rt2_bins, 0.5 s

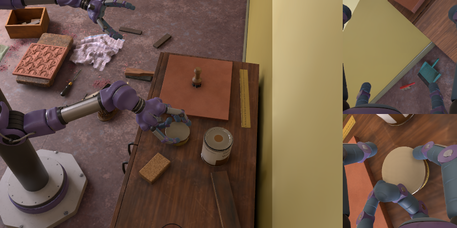R 731 -320 850, 68 -21 -70, -67 20 -72, 19, tips 0 -64 179, 48 -5 181, 0 -25 114, -48 -5 181. L 633 317 903, 82 -47 -32, -51 -86 -6, 195, tips 0 110 179, 110 0 179, 0 -110 179, -110 0 179. Camera 521 -1077 1960, 15 59 -79, 97 -23 1

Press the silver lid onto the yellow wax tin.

0 125 129 112 128 128 128 230 128 128 128 128 128 128 128 128 128 130 127 127 128 128 128 128 128 128 0 128 128 128 128 128 128 128 128 128 128 128 128
